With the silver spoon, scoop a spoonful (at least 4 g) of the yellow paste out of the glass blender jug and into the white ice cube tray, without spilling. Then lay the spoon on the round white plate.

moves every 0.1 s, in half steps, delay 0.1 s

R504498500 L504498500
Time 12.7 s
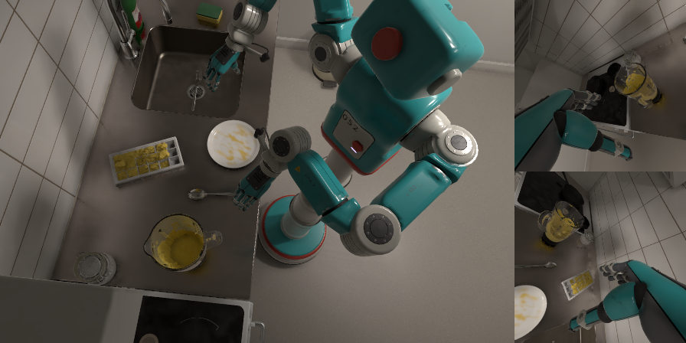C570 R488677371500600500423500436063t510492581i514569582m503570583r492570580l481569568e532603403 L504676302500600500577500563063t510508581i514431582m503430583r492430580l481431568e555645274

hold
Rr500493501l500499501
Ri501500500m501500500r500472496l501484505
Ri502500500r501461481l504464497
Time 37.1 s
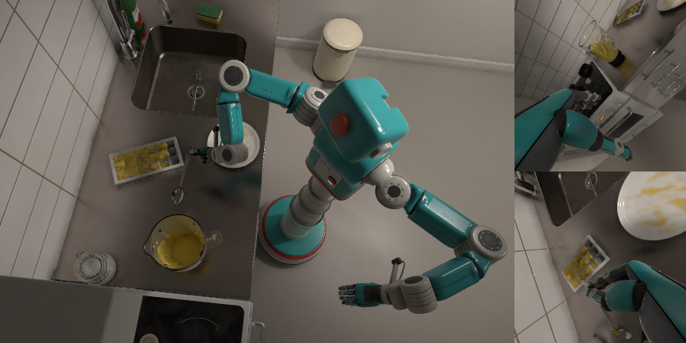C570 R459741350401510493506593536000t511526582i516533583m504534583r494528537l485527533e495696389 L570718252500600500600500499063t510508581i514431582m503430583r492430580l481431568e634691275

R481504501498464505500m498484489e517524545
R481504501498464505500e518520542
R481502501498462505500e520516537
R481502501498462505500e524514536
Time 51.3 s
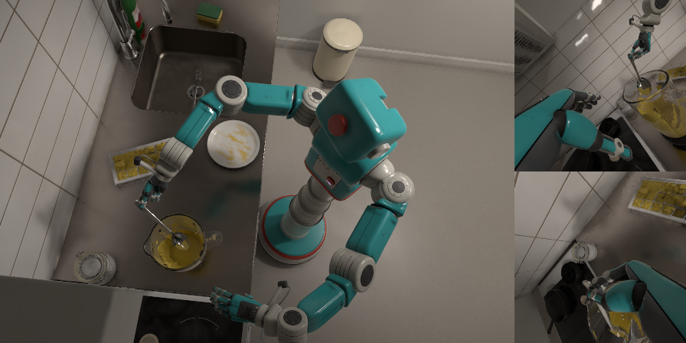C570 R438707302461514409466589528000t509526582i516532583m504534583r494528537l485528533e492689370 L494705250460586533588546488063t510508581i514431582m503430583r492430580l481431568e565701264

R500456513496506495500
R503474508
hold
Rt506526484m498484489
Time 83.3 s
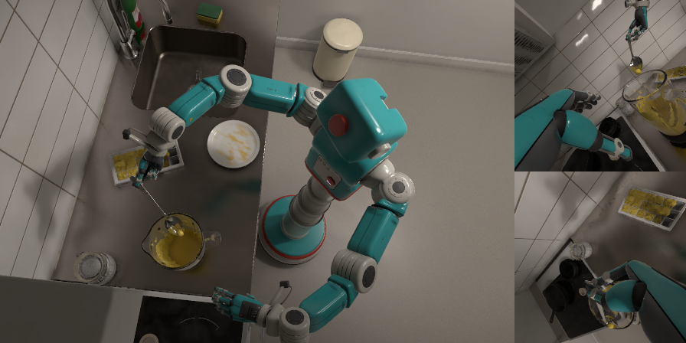C570 R439695313464520409475592530000t510527582i517531582m504534582r494528537l485528533e494684376 L495705250460586533588546488063t510508581i514431582m503430583r492430580l481431568e566702264

R501500577499516498500e511502552
R499500579499514498500
R499504579500514500500
R499510577500516500500
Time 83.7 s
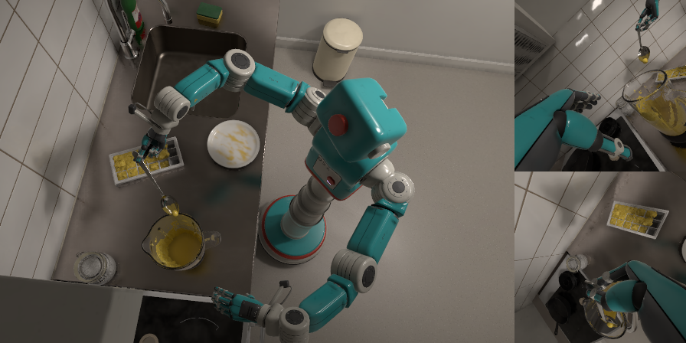C570 R437695329454520413479592532000t511527582i517531582m504534582r494528537l485528533e497686389 L495705250460586533588546488063t510508581i514431582m503430583r492430580l481431568e566702264

R500518575500516500500
R501528572503514501500
R502536570503514501500
R504542569503512501500
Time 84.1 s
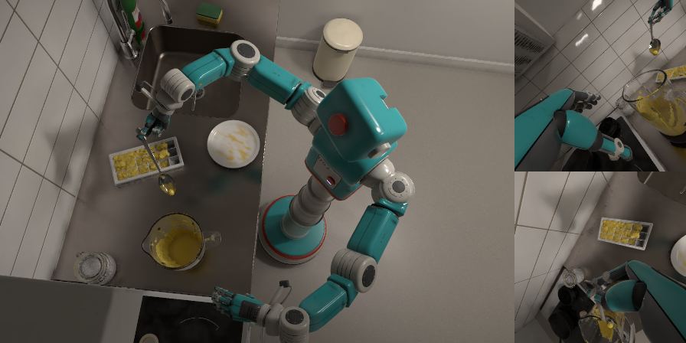C570 R436699344446520418482592535000t511527582i517531582m504534582r494528537l485528533e500690397 L495705250460586533588546488063t510508581i514431582m503430583r492430580l481431568e565702264

R504546567503512501500
R504546567503512501500
R504546567503512501500
R504546567500512500500
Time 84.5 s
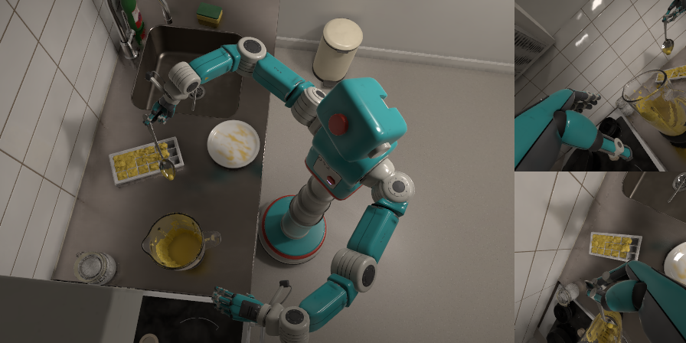C570 R436710360438521425485591538000t511527582i517532582m504534582r494528537l485528533e506699407 L495705250460586533588546488063t510508581i514431582m503430583r492430580l481431568e565702264

R504546567500514500500
R503546565503514501500
R503546565504512500500t508527483i495491496
R502546563504512500500
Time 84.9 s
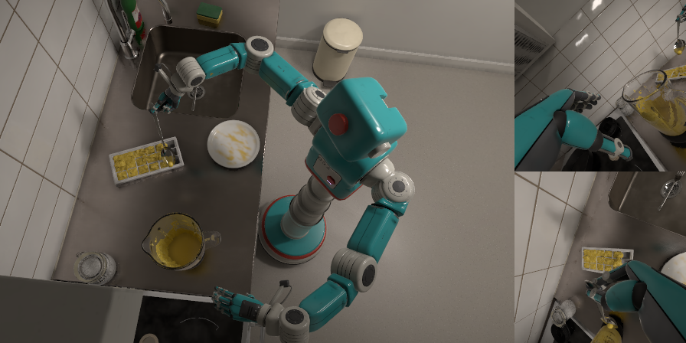C570 R436720375430522431488590541000t511527582i517532582m504534582r494528537l485528533e512704412 L495705250460586533588546488063t510508581i514431582m503430583r492430580l481431568e565702264

R502544557505512502500e516518509
R502542546507510502500
R504542539510510503500
R502544535514510503500
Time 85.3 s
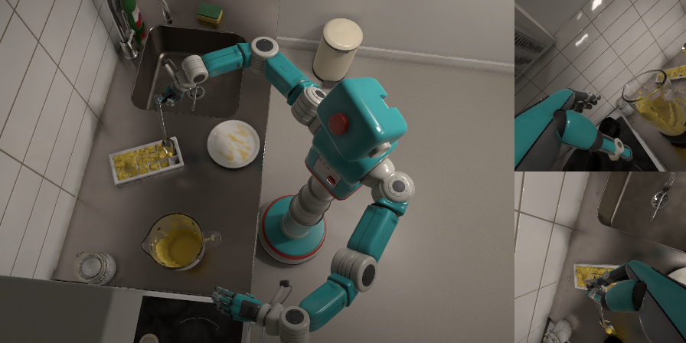C570 R435729386426523437490589545000t511527582i517532583m504533582r494528537l485528533e515707414 L495705250460586533588546488063t510508581i514431582m503430583r492430580l481431568e565702264

R502546533516510503500t507527483i495489495m498485489
R503546531516510503500
R503540525513508501500
R503530518511506502500
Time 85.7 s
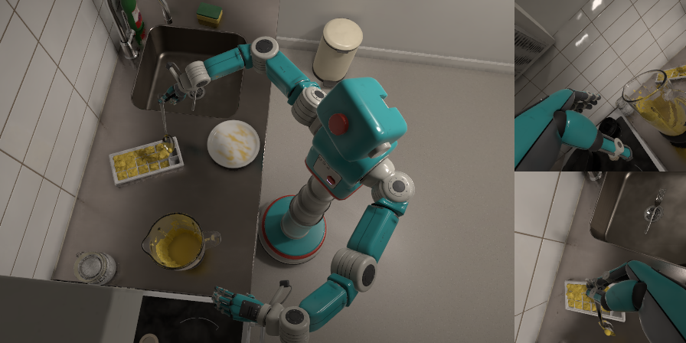C570 R435739393421528446492583555000t511527582i517532583m504533582r494528537l485528533e516707415 L495705250460586533588546488063t510508581i514431582m503430583r492430580l481431568e565702264

R502516512507504502500
R504504505
hold
hold
